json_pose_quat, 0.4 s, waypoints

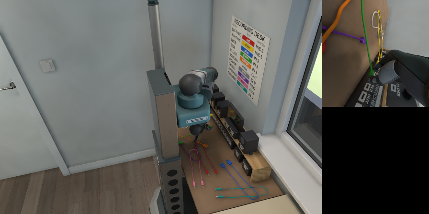R 246 191 57, 80 11 -59, -13 99 1, 7, tips 13 30 125, 15 60 127, 7 45 62. Base. Camera -246 -997 1219, 11 79 -60, 97 -21 -9
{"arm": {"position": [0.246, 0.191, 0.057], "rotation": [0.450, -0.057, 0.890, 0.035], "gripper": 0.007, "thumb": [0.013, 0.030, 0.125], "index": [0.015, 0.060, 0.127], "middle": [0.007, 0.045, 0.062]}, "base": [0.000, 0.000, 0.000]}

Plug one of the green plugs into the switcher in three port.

{"arm": {"position": [0.247, 0.191, 0.057], "rotation": [0.453, -0.052, 0.890, 0.032], "gripper": 0.000, "thumb": [0.014, 0.042, 0.122], "index": [0.018, 0.046, 0.122]}, "base": [0.007, 0.000, 0.000]}
